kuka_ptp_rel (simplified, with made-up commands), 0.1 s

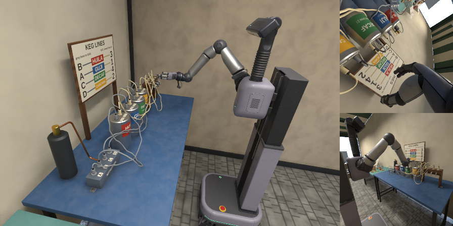R joints 143 23 -3 108 -48 65 -71, 630 -200 325, 98 -20 3, 19 96 19, 60, tips 13 3 104, 20 75 106, 5 76 105, -8 34 55. Torso joints 718. Base. Camera 352 1041 726, 13 -87 -48, -98 -18 5

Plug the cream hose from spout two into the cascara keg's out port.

PTP_REL {A1 1.61, A2 0.30, A3 -0.42, A4 1.38, A5 -0.21, A6 -0.34, A7 -0.22}
